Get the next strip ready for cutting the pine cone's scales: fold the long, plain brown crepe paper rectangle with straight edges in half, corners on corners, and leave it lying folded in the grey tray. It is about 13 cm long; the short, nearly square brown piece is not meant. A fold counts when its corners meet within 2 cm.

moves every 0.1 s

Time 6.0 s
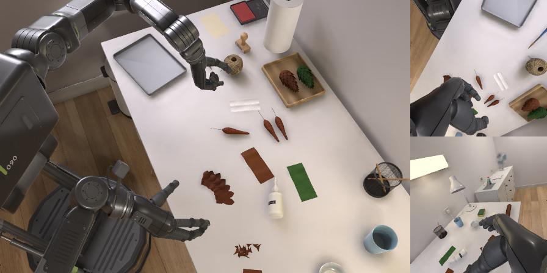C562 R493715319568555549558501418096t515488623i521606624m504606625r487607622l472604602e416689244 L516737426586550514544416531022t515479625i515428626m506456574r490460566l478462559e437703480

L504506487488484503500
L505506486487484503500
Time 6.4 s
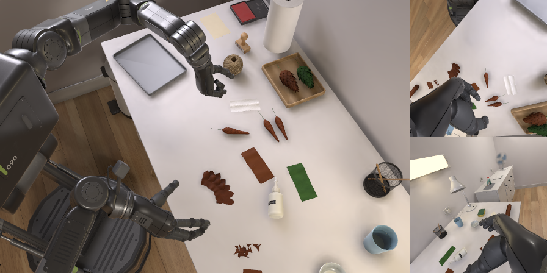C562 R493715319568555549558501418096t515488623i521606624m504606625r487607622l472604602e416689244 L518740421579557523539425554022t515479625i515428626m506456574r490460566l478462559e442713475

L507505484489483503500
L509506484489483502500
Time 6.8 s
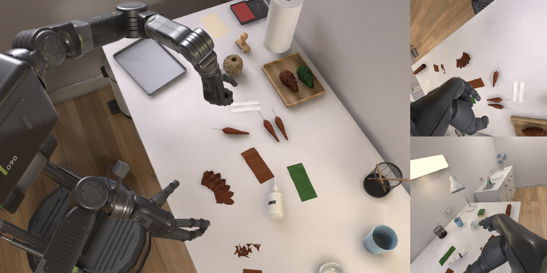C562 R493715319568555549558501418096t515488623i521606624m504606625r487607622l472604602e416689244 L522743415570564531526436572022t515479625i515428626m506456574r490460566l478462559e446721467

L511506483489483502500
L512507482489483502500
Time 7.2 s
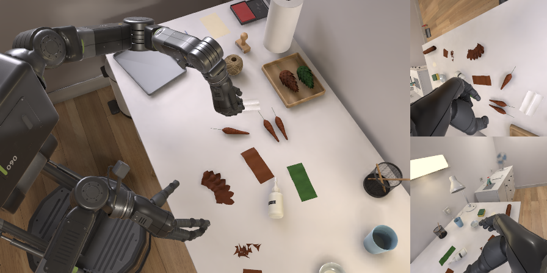C562 R493715319568555549558501418096t515488623i521606624m504606625r487607622l472604602e416689244 L526746409562570536512447584022t515479625i515428626m506456574r490460566l478462559e451727459

L515511481488483502500
L515513481488483502500
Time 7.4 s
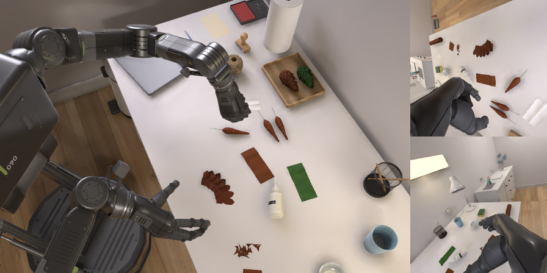C562 R493715319568555549558501418096t515488623i521606624m504606625r487607622l472604602e416689244 L529749406556574536503454589022t515479625i515428626m506456574r490460566l478462559e453730455

L514514481488484502500
L515516480488484502500
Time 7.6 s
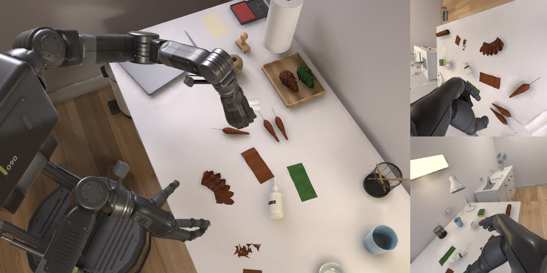C562 R493715319568555549558501418096t515488623i521606624m504606625r487607622l472604602e416689244 L532753401550579536492463593022t515479625i515428626m506456574r490460566l478462559e454733451

L515517479488484502500
L514519479487484502500
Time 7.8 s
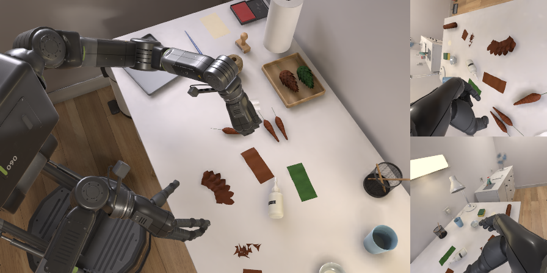C562 R493715319568555549558501418096t515488623i521606624m504606625r487607622l472604602e417689245 L536757397544583535482470594022t515479625i515428626m506456574r490460566l478462559e455736446

L513521479487484501500
L513523479487485501500
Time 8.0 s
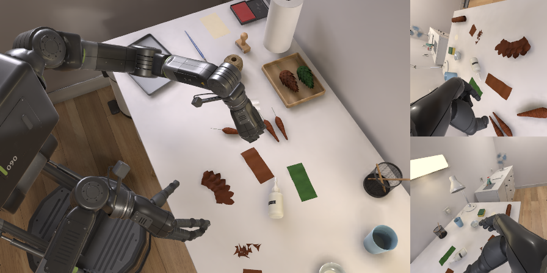C562 R493715319568555549558501418096t515488623i521606624m504606625r487607622l472604602e417689244 L538762393540586532472479594022t515479625i515428626m506456574r490460566l478462559e455738442

L512524479487485502500
L512525479486485502500
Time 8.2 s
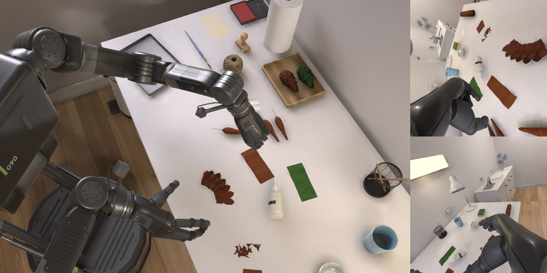C562 R493715319568555549558501418096t515488623i521606624m504606625r487607622l472604602e417689244 L541767389535590528463486592022t515479625i515428626m506456574r490460566l478462559e455741437

L510526479486485502500
L508523482488488501500
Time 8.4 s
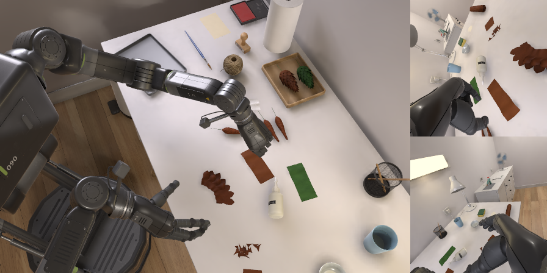C562 R493715319568555549558501418096t515488623i521606624m504606625r487607622l472604602e417689244 L542771386532592524456492589022t515479625i515428626m506456574r490460566l478462559e454744433

L505518486491491501500
L502510492494495500500
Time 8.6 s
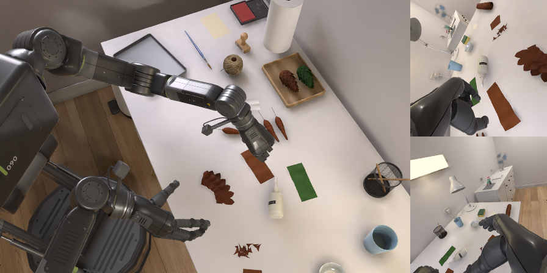C562 R493715319568555549558501418096t515488623i521606624m504606625r487607622l472604602e417689244 L544775383530594519450498587022t515479625i515428626m506456574r490460566l478462559e453746430

hold
hold
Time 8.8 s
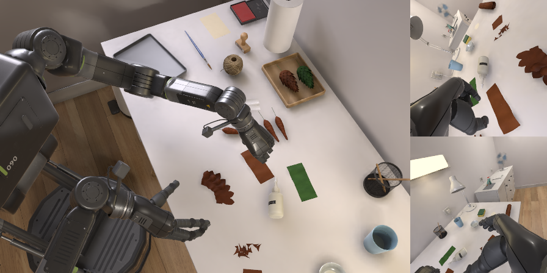C562 R493715319568555549558501418096t515488623i521606624m504606625r487607622l472604602e417689244 L544776382529594518448500586022t515479625i515428626m506456574r490460566l478462559e452747429

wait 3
L499497499
hold
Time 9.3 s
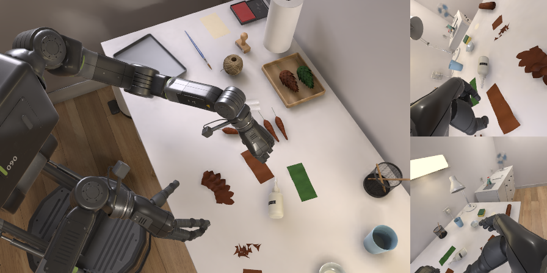C562 R493715319568555549558501418096t515488623i521606624m504606625r487607622l472604602e417689244 L544776382529594518448500586022t515479625i515428626m506456574r490460566l478462559e452747429

hold
hold
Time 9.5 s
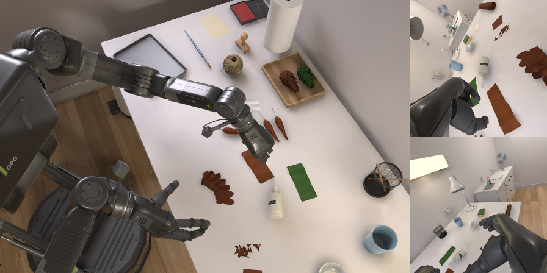C562 R493715319568555549558501418096t515488623i521606624m504606625r487607622l472604602e417689244 L544776382530594518449500586022t515479625i515428626m506456574r490460566l478462559e453747429

L499506498497499505500
L499515497493498511500
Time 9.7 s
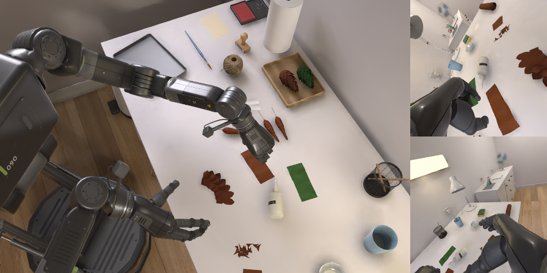C562 R493715319568555549558501418096t515488623i521606624m504606625r487607622l472604602e417689244 L544777382528595517448500586022t515479625i515428626m506456574r490460566l478462559e453747429

L500523498491498515500
L500525499491498515500
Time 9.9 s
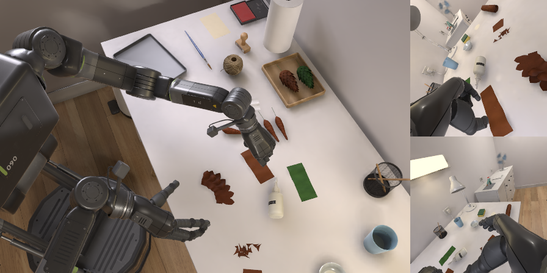C562 R493715319568555549558501418096t515488623i521606624m504606625r487607622l472604602e417689244 L544781381518598511447500585022t515479625i515428626m506456574r490460566l478462559e454746427

L501520499490498514500
L500514499491498513500
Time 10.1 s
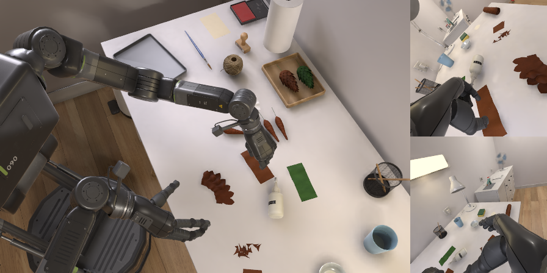C562 R493715319568555549558501418096t515488623i521606624m504606625r487607622l472604602e417689244 L544787381506600503445501584022t515479625i515428626m506456574r490460566l478462559e456745424

L500505500494499508500
hold
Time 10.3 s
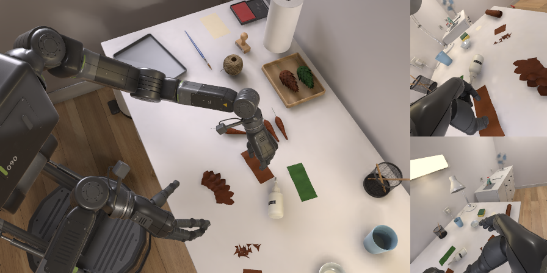C562 R493715319568555549558501418096t515488623i521606624m504606625r487607622l472604602e417689244 L543788380501600500445501584022t515479625i515428626m506456574r490460566l478462559e458744423

hold
L499499500500500500500
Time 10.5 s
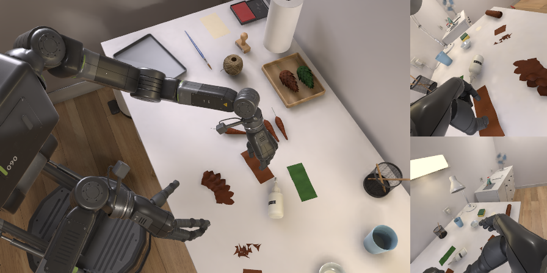C562 R493715319568555549558501418096t515488623i521606624m504606625r487607622l472604602e417689244 L543788380501600500445501584022t515479625i515428626m506456574r490460566l478462559e458744423

hold
hold
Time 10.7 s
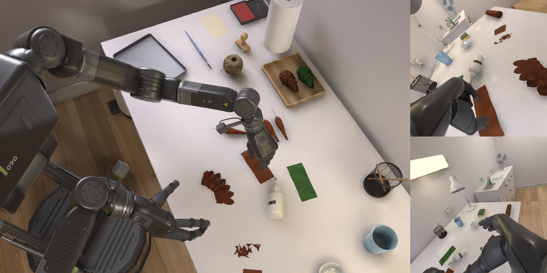C562 R493715319568555549558501418096t515488623i521606624m504606625r487607622l472604602e417689244 L543788380500600499445501584022t515479625i515428626m506456574r490460566l478462559e458743423

L499498499
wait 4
L499500499
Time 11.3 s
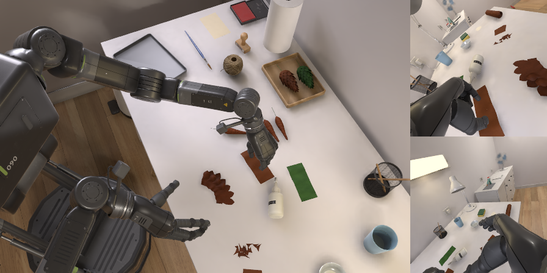C562 R493715319568555549558501418096t515488623i521606624m504606625r487607622l472604602e417689244 L543788380500600500445501584022t515479625i515428626m506456574r490460566l478462559e458743423

L501501499
L502503499
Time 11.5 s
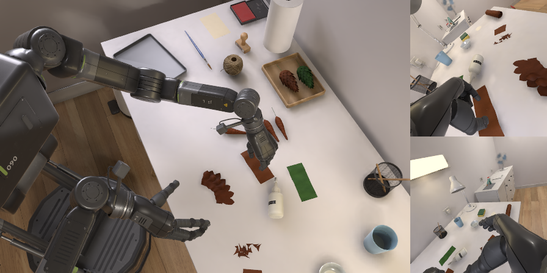C562 R493715319568555549558501418096t515488623i521606624m504606625r487607622l472604602e417689244 L544789380500600500445501584022t515479625i515428626m506456574r490460566l478462559e458743423

L502503499
L502504499
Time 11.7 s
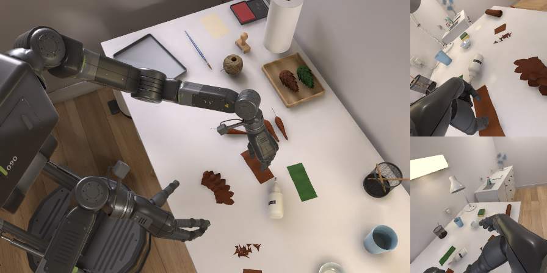C562 R493715319568555549558501418096t515488623i521606624m504606625r487607622l472604602e417689244 L544790380500600500445501584022t515479625i515428626m506456574r490460566l478462559e459743422

L502503499
L502503499
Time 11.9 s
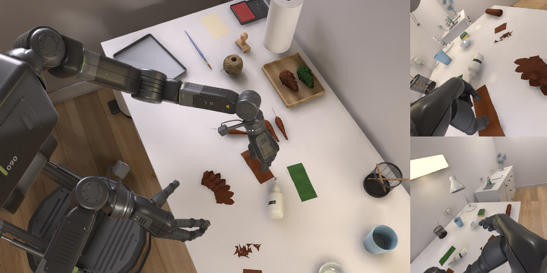C562 R493715319568555549558501418096t515488623i521606624m504606625r487607622l472604602e417689244 L545790380500600499445501584022t515479625i515428626m506456574r490460566l478462559e459743421

L502503498
L502504498
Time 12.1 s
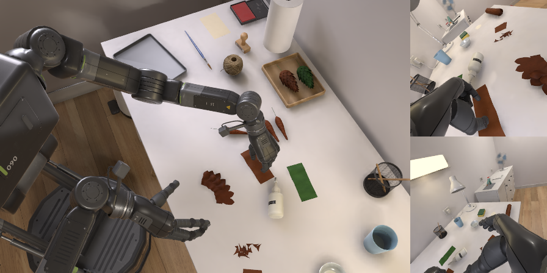C562 R493715319568555549558501418096t515488623i521606624m504606625r487607622l472604602e417689244 L545791380500600499445501584022t515479625i515428626m506456574r490460566l478462559e460742421

L501504499
L499499500
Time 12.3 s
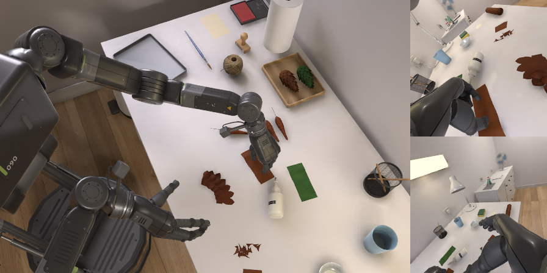C562 R493715319568555549558501418096t515488623i521606624m504606625r487607622l472604602e417689244 L546792379500600499445501584022t515480625i515428626m506456574r490460566l478462559e460742420

Lt500499500
L498499500
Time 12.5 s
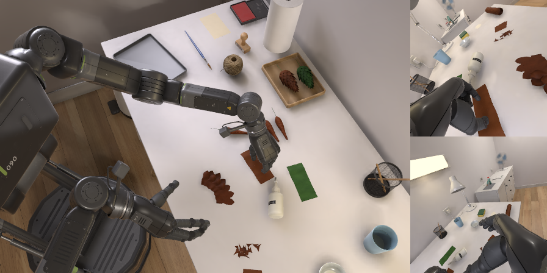C562 R493715319568555549558501418096t515488623i521606624m504606625r487607622l472604602e417689244 L546792379500600500445500584022t515479625i515428626m506456574r490460566l478462559e460742420

hold
hold
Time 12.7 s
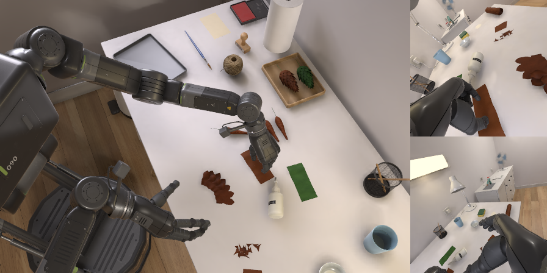C562 R493715319568555549558501418096t515488623i521606624m504606625r487607622l472604602e417689244 L546792379500600500445501584022t515479625i515428626m506456574r490460566l478462559e460742420

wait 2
L499500500
L499501500
L499503500
hold
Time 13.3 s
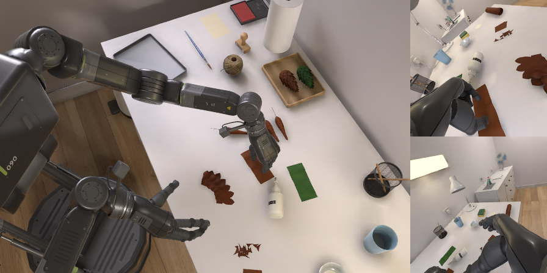C562 R493715319568555549558501418096t515488623i521606624m504606625r487607622l472604602e417689244 L546792380501600500445501584022t515479625i515428626m506456574r490460566l478462559e460742420

hold
L499504500
L498504500500500501500t501499499
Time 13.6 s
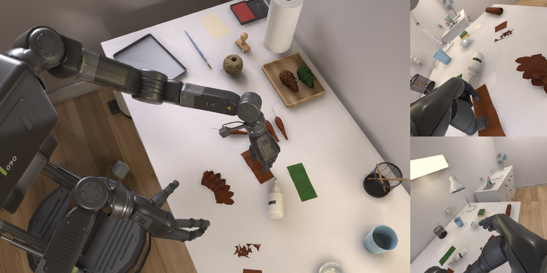C562 R493715319568555549558501418096t515488623i521606624m504606625r487607622l472604602e417689244 L546792379501600500445501583022t515479625i515428626m506456574r490460566l478462559e460742420

L498504500
hold
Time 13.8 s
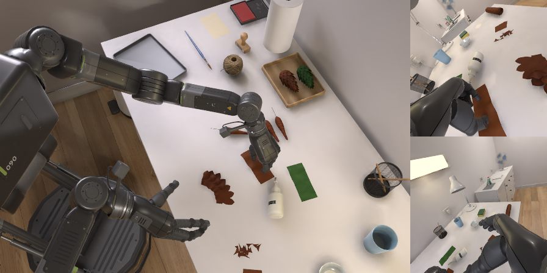C562 R493715319568555549558501418096t515488623i521606624m504606625r487607622l472604602e417689244 L546792379500600499445500583021t515478624i515428625m506456574r490460566l478462559e460742420

L498504500501500500500
Lt499501501i500499500
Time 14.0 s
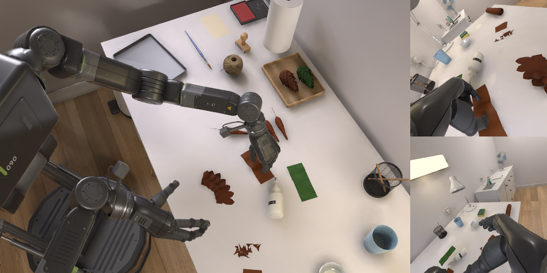C562 R493715319568555549558501418096t515488623i521606624m504606625r487607622l472604602e417690244 L546792379500600499445501583020t516478624i515428625m506456574r490460566l478462559e460742420

hold
hold
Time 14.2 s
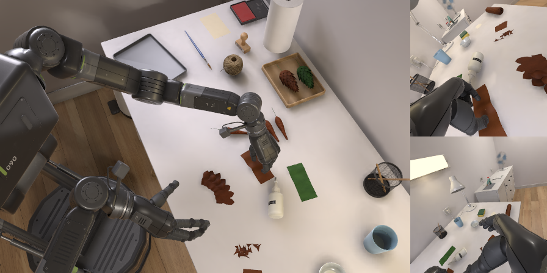C562 R493715319568555549558501418096t515488623i521606624m504606625r487607622l472604602e417689244 L546792379500600500445501583020t515478624i515428625m506456574r490460566l478462559e460742420

Lt499499500i500502500
Lt499496500i500505500
L498503501
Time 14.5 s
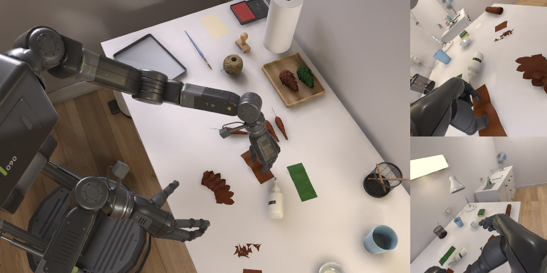C562 R493715319568555549558501418096t515488623i521606624m504606625r487607622l472604602e417689244 L546792379500600500445500583020t515477624i515429625m506456574r490460566l478462559e460742420

Lt500496500i500505500
Lt500496500i500506500
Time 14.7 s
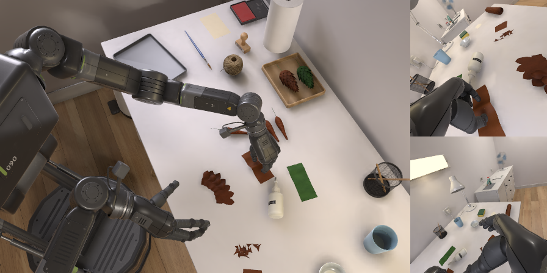C562 R493715319568555549558501418096t515488623i521606624m504606625r487607622l472604602e417690244 L546792379500600500445500583017t515475624i515430626m506457574r490460566l478462559e460742420

L498504501t500496500i500506500
Lt500496500i500507500
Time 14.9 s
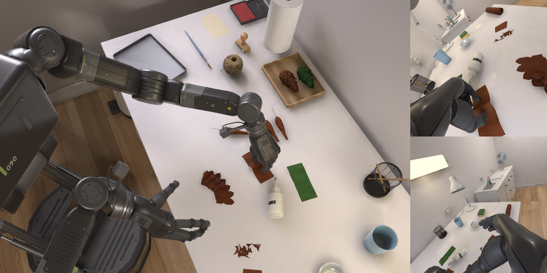C562 R493715319568555549558501418096t515488623i521606624m504606625r487607622l472604602e417689244 L546792379501600499445501583013t515472624i515432626m506457574r490460566l478462559e460742420

Lt500496500i501508499
L498504502i501509499
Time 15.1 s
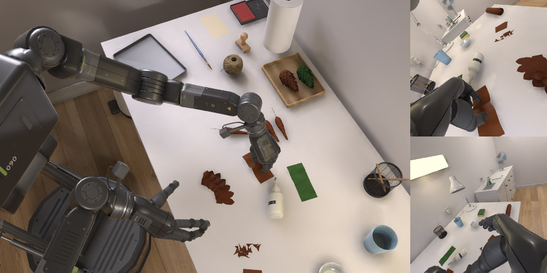C562 R493715319568555549558501418096t515488623i521606624m504606625r487607622l472604602e417689244 L546792379501600499445501583010t515470624i515434626m506457574r490460566l478462559e460742420

Lt500497500i501509499
L498503501t500496500
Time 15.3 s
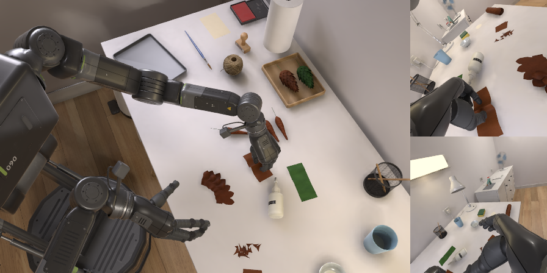C562 R493715319568555549558501418096t515488623i521606624m504606625r487607622l472604602e417689244 L546792379501600499445501583006t515468624i515438626m506457574r490460566l478462559e460742420

L498504501500500500500i501506500
Lt500496500i501506500
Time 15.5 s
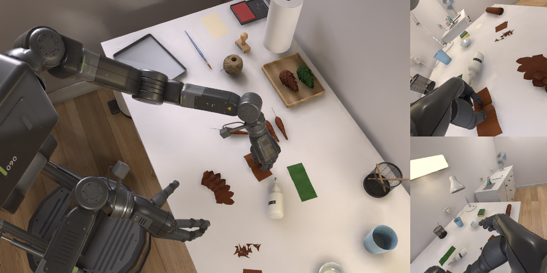C562 R493715319568555549558501418096t515488623i521606624m504606625r487607622l472604602e417689244 L546792379501600499445501583002t515466624i516441626m506457574r490460566l478462559e460742420

Lt500496500i501506500
L497504501t500496500i501508499
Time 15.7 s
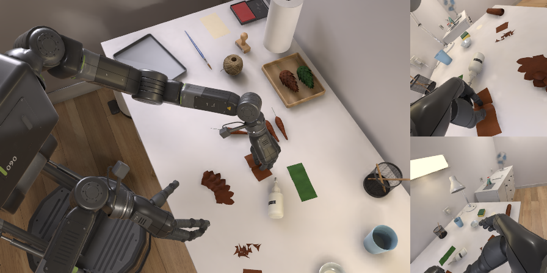C562 R493715319568555549558501418096t515488623i521606624m504606625r487607622l472604602e417689245 L546792379501600498445502583000t515464624i516442626m506456574r490460566l478462559e460742420

Lt500496500i501508498
Lt500496500i501508498
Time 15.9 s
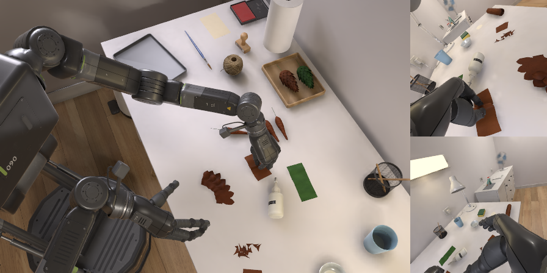C562 R493715319568555549558501418096t515488623i521606624m504606625r487607622l472604602e417689245 L546792379501600499445502583000t515462624i516447626m506456574r490460566l478462559e460742420

Lt500496500i501506498
Lt500499499i501503499
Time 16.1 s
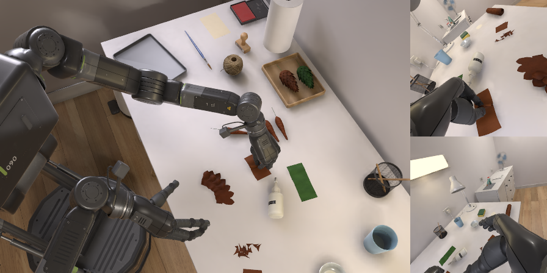C562 R493715319568555549558501418096t515488623i521606624m504606625r487607622l472604602e417689245 L546792379501600499445502583000t515460625i516446626m506456574r490460566l478462559e460742420

Lt501492497i502511496m500500499r500500499l501499499
Lt501486495i503518494m500500497r500500497l501499498
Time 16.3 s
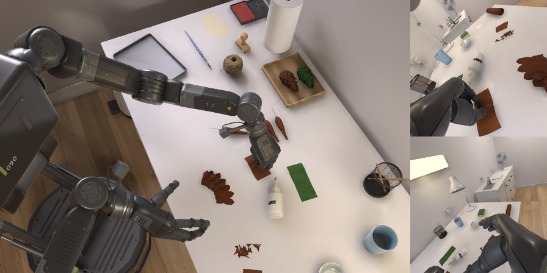C562 R493715319568555549558501418096t515488623i521606624m504606625r487607622l472604602e417689245 L546792379501600499445502583000t515461624i516446626m506456573r490460565l479461559e460742420

Lt502482493i504521492l501499497
Lm500500497r500500497
